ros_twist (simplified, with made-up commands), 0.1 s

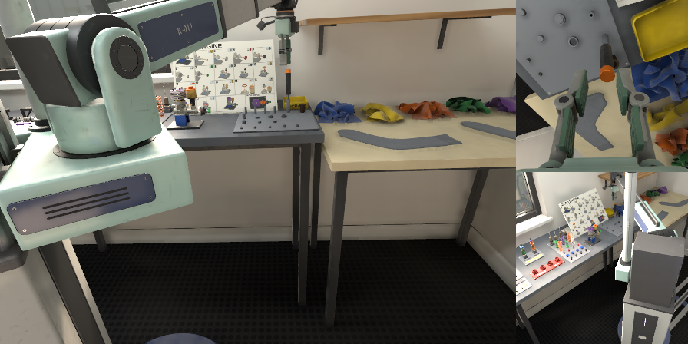R 673 443 1049, 0 0 -100, 77 64 0, 31. Base. Camera 68 -543 1161, 39 81 -44, 89 -45 -5

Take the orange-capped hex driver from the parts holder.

twist: {linear: {x: -0.002, y: 0.001, z: -0.021}, angular: {x: 0.00, y: 0.00, z: 0.00}}
gripper: {position: 0.031}
cmd_vel: {linear: {x: 0.000, y: 0.000}, angular: {z: 0.00}}
